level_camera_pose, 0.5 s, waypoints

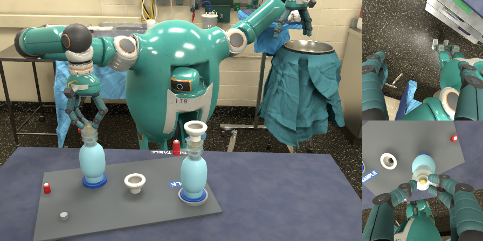R -249 443 888, 3 100 0, -98 3 21, 16, tips 0 -18 145, 12 17 146, -12 14 146. L 419 287 1348, 0 100 0, -90 -1 -43, 126, tips 0 75 145, 12 -74 147, -12 -74 147. Base. Camera 647, 1 44 90, 100 -1 0
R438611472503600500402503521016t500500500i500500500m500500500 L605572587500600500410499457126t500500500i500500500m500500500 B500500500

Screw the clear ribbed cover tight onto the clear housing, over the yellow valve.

R438614471502600500457501590002t500507498i500495499m500497499 L604572587500600500410499457126
